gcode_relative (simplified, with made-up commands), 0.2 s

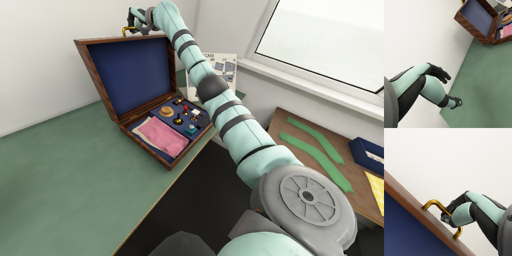R 832 -300 369, 62 16 -77, 74 19 64, 0, tips 12 35 103, 17 40 103, 4 38 101. L 482 283 262, 25 -9 -96, -91 33 -26, 49, tips 12 -8 105, 18 -70 105, 3 -70 105. Base. Head -41 35. Camera 190 -58 504, 46 -53 -71, -63 -76 16

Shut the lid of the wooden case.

T1 G91 G1 X-2.0 Y-0.7 Z0.6 A0.0 B0.0 C0.0 S0.5
T1 M100 (thumb) -2.0 -14.4 10.1
T1 M100 (index) 0.7 9.9 6.7
T1 M100 (middle) -0.9 4.7 4.1
T2 G91 G1 X0.0 Y0.0 Z0.0 A0.0 B0.0 C0.0 S48.3
